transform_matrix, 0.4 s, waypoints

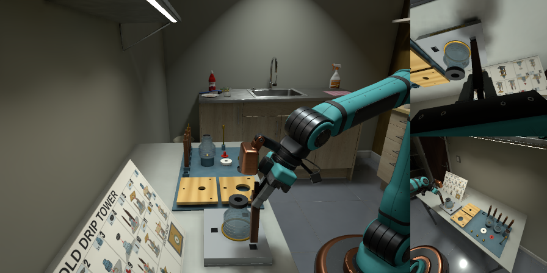R 578 340 187, 49 10 -87, -21 98 0, 19. Camera 586 912 562, 20 -92 -33, -98 -21 -2
matrix: -0.847 -0.210 0.489 0.578 -0.183 0.978 0.102 0.340 -0.499 -0.003 -0.866 0.187; gripper: 0.019

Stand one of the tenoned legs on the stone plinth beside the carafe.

matrix: -0.847 -0.210 0.488 0.578 -0.183 0.978 0.104 0.339 -0.499 -0.001 -0.866 0.175; gripper: 0.011
